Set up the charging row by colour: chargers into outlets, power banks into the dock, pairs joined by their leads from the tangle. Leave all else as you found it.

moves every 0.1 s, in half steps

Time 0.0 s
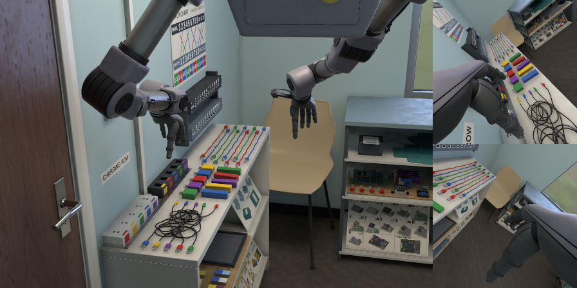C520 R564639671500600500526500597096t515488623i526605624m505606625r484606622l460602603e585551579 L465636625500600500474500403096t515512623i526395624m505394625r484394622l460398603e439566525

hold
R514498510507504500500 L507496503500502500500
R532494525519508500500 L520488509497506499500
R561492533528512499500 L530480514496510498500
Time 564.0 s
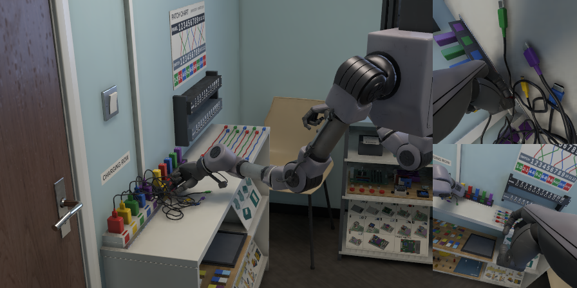C520 R586656716464591481412474540009t516529609i522563610m505543574r489540566l473538560e660659656 L456689657420545460526466409009t520465625i521449621m505434625r489467567l474468561e558651602

Lt503477493
Lt504472489
Lt504469485
Lt504469483
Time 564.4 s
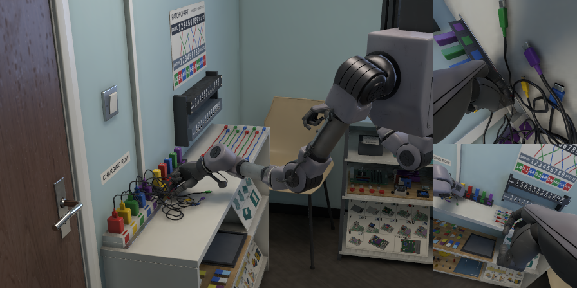C520 R586656716464591481412474540009t516529609i522563610m505543574r489540566l473538560e660659656 L456689657420545460526466410005t521460625i521445622m505434625r489467567l474468561e558651602

hold
hold
hold
hold
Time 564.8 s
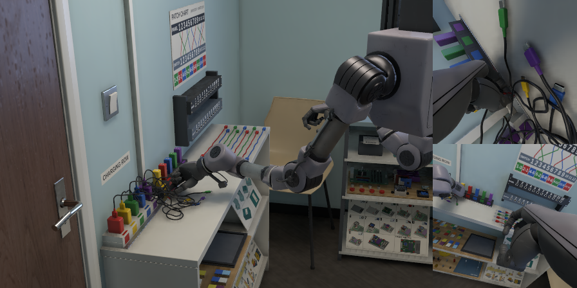C520 R586656716464591481412474540009t516529609i522563610m505543574r489540566l473538560e660659656 L456689658420545460526466409003t521455623i522440623m505434625r489467567l474468561e558651602

hold
hold
hold
hold
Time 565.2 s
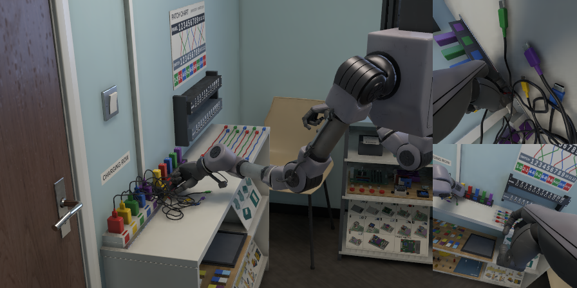C520 R586656716464591481412474540009t516529609i522563610m505543574r489540566l473538560e660659656 L456689658420545460526466409003t521455623i522440623m505434625r489467567l474468561e558651602

hold
L500494500
L500484500
L504468502
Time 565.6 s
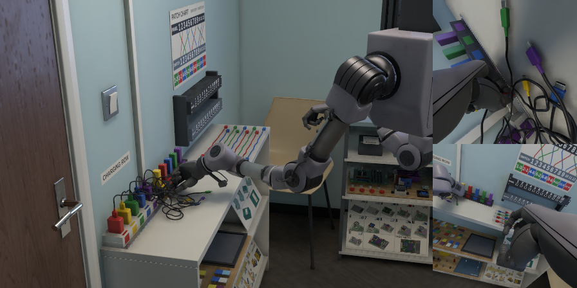C520 R586656716464591481412474540009t516529609i522563610m505543574r489540566l473538560e660659656 L456687657420545460526466410003t522455623i522440624m505434625r489467567l474468561e558651602

L508458505
L510458505
L509462504
L505474504
